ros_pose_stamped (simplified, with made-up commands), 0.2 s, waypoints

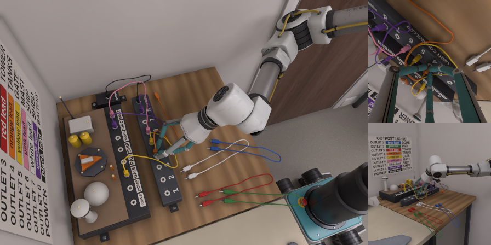R 686 -289 59, 60 -11 -79, -10 97 -20, 6, tips 0 -14 198, 2 1 198, -11 7 199. Base. Camera 756 39 802, -20 -47 -86, -95 32 5
pose: {position: {x: 0.6857, y: -0.2887, z: 0.0588}, orientation: {x: -0.079, y: 0.943, z: -0.082, w: 0.314}}
gripper: {position: 0.0063}
thumb: {thumb_x: 0.0000, thumb_y: -0.0137, thumb_z: 0.1983}
index: {index_x: 0.0022, index_y: 0.0010, index_z: 0.1977}
middle: {middle_x: -0.0107, middle_y: 0.0066, middle_z: 0.1993}
base: {forward: 0.0000, left: 0.0000, turn_left: 0.000}

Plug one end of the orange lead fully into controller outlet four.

pose: {position: {x: 0.6869, y: -0.2897, z: 0.0638}, orientation: {x: -0.079, y: 0.947, z: -0.092, w: 0.299}}
gripper: {position: 0.0088}
thumb: {thumb_x: 0.0000, thumb_y: -0.0150, thumb_z: 0.1982}
index: {index_x: 0.0037, index_y: 0.0019, index_z: 0.1977}
middle: {middle_x: -0.0107, middle_y: 0.0063, middle_z: 0.1990}
